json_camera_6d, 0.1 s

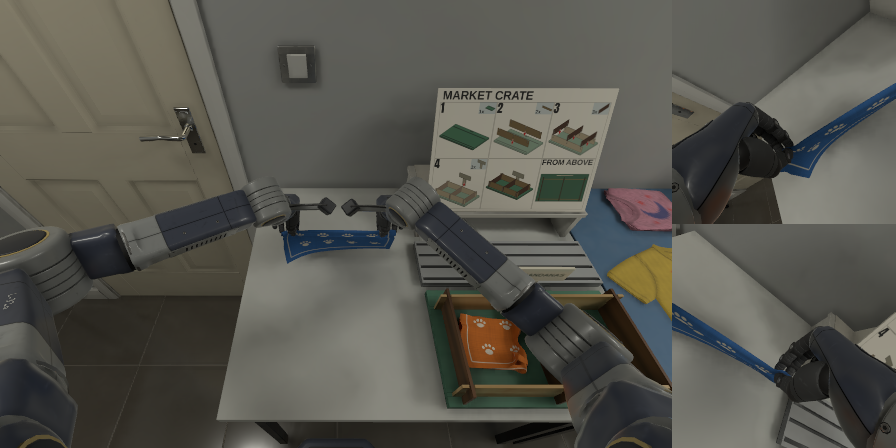R 111 19 754, 0 66 75, 0 -75 66, 0, tips 16 44 122, 20 58 126, 4 55 124, -12 51 122, -28 53 109. L -102 16 753, 0 66 75, 0 75 -66, 0, tips 15 -45 122, 20 -57 125, 4 -54 125, -12 -50 121, -28 -52 109. Base. Head 0 50. Camera 728, 0 -64 -77
{"right": {"position": [0.111, 0.019, 0.754], "rotation": [-1.000, 0.001, -0.002, -0.002, -0.747, 0.665], "gripper": 0.000, "thumb": [0.016, 0.044, 0.122], "index": [0.020, 0.058, 0.126], "middle": [0.004, 0.055, 0.124], "ring": [-0.012, 0.051, 0.122], "little": [-0.028, 0.053, 0.109]}, "left": {"position": [-0.102, 0.016, 0.753], "rotation": [1.000, -0.004, 0.000, 0.003, 0.748, -0.664], "gripper": 0.000, "thumb": [0.015, -0.045, 0.122], "index": [0.020, -0.057, 0.125], "middle": [0.004, -0.054, 0.125], "ring": [-0.012, -0.050, 0.121], "little": [-0.028, -0.052, 0.109]}, "base": [0.000, 0.000, 0.000], "head": [0.001, 0.869]}

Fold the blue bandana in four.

{"right": {"position": [0.111, 0.060, 0.718], "rotation": [-1.000, 0.001, -0.002, -0.002, -0.729, 0.685], "gripper": 0.000, "thumb": [0.017, 0.059, 0.116], "index": [0.020, 0.045, 0.121], "middle": [0.004, 0.051, 0.122], "ring": [-0.012, 0.051, 0.122], "little": [-0.028, 0.053, 0.109]}, "left": {"position": [-0.101, 0.058, 0.718], "rotation": [1.000, -0.003, 0.001, 0.003, 0.728, -0.686], "gripper": 0.000, "thumb": [0.018, -0.059, 0.116], "index": [0.020, -0.046, 0.121], "middle": [0.005, -0.048, 0.122], "ring": [-0.012, -0.050, 0.121], "little": [-0.027, -0.053, 0.109]}, "base": [0.000, 0.000, 0.000], "head": [0.001, 0.869]}
